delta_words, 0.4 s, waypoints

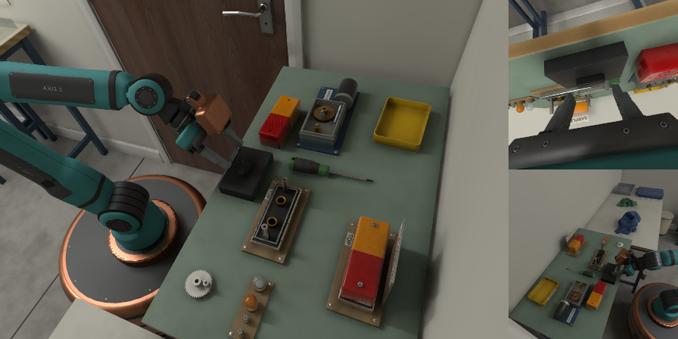R -140 616 544, 70 65 -29, 39 0 92, 62. Camera 693, -11 78 62, 99 14 0

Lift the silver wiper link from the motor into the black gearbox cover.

R left 4 down 8 near 3 tipaway 0 close 10
